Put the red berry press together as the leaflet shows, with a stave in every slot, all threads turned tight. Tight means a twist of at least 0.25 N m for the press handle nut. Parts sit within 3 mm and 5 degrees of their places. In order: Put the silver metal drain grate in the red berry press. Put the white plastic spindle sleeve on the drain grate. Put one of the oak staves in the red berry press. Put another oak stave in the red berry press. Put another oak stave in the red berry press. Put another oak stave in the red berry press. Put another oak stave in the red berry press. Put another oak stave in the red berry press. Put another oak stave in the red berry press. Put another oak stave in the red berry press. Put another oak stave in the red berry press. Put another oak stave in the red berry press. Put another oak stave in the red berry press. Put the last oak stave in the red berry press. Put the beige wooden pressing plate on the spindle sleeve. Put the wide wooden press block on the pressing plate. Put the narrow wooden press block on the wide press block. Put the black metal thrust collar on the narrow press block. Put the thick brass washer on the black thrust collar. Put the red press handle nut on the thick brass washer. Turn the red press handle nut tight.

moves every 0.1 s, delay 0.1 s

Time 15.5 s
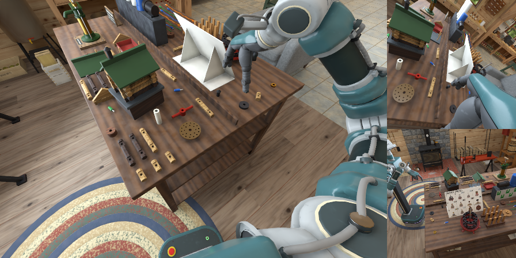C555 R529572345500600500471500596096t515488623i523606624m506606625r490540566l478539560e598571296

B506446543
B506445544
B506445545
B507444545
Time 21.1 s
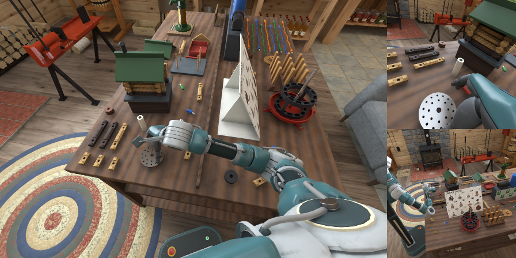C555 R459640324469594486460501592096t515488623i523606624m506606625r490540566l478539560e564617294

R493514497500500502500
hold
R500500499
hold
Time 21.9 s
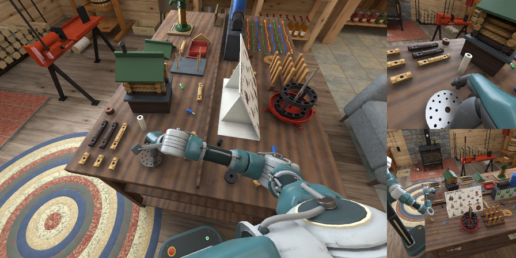C555 R456648323467593486460500592096t515488623i523606624m506606625r490540566l478539560e562620291

R499516498
R499509499
R499503499
hold
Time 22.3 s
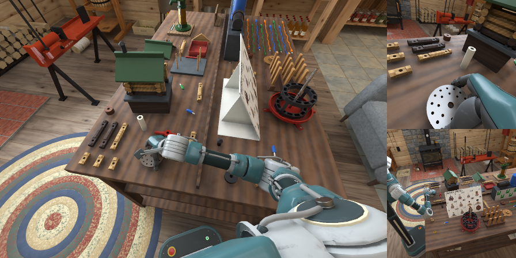C555 R456653323467593486460500592096t515488623i523606624m506606625r490540566l478539560e562622288

Rt500503501i500494501m500497500
Rt500505501i500492501m500495500
Ri501493501m500495500
Rt500505501i501499500m500495500
Rt500501500i500501500m500495500
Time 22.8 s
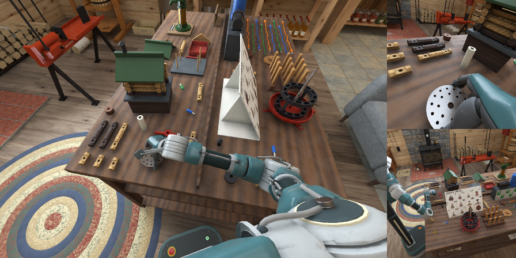C555 R456653323467593486460500592094t515492624i523599625m506602625r490540566l478539560e562622288

Rm500495500
Rm500499500
Rt500510502i500495501m500497500r500500499l501500499
Rt500520503i500491502m500493501r500500497l501500497
Rt500526503i500488502m500489500
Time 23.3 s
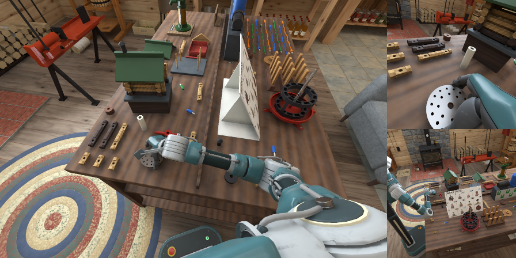C555 R456653323467593486460500592091t515493624i524599625m506598625r490540566l479539560e562622288

Rt500523502i499488502r500500497l501500497
Ri499487502m500489500r500500497l501500497
hold
Rt501522502r500500497l500500498
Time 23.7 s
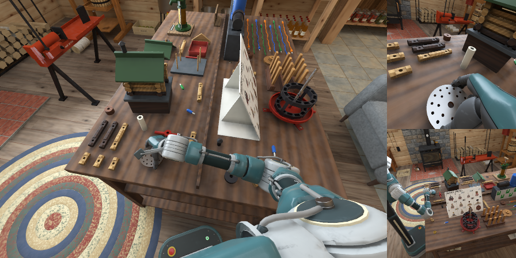C555 R456653323467593485460500592087t515496625i524599626m506598625r490540562l479539556e562622288

Rm500489500r500500497l500500498
hold
Rr500501497l500501498
hold
R500495499
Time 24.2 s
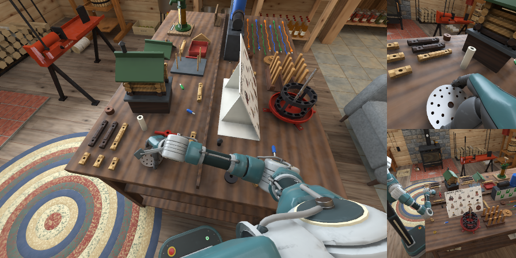C555 R456653323467593486460500592087t515496625i524599626m506597626r490540558l479540553e562622288

R500482499r500501499l500501499
R499467499
R499453499e494489518
R500446499500501500500r499501499l500501499e492486521
